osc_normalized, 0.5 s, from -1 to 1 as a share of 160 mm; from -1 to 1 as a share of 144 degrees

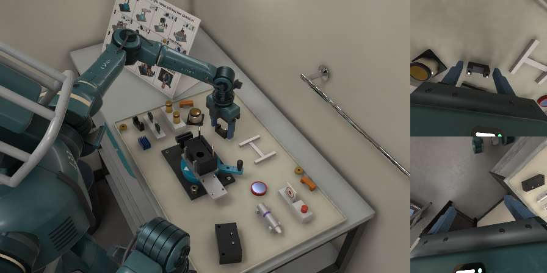R 371 -189 1168, 0 0 -100, 0 100 0, 110. L 398 539 881, 1 0 -100, 74 -67 1, 68. Base. Camera 469 -504 1935, -8 69 -72, 99 12 0

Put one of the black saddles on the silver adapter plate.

[0.000, 0.000, 0.000, 0.000, 0.000, 0.000, -1.00, 0.000, 0.000, -0.016, 0.000, 0.000, 0.000, 0.49, 0.000, 0.000, 0.000]
